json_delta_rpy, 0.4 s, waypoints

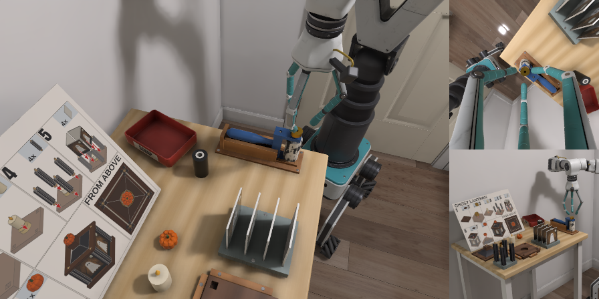R 475 1 138, 0 0 -100, 54 -84 -1, 39, tips 0 -26 200, 22 13 199, -22 13 199. Base. Camera 934 174 598, -49 -41 -77, -64 77 0

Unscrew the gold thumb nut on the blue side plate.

{"arm": {"position": {"x": 2.3, "y": -1.0, "z": -30.4}, "rotation": {"roll": 0.0, "pitch": 0.0, "yaw": 0.1}, "grip": 0.17, "thumb": {"thumb_x": 0.0, "thumb_y": 4.0, "thumb_z": -0.5}, "index": {"index_x": -2.8, "index_y": -1.3, "index_z": 0.4}, "middle": {"middle_x": 2.8, "middle_y": -1.3, "middle_z": 0.4}}, "base": {"forward": 0.0, "left": -0.1, "turn_left": 0.0}}
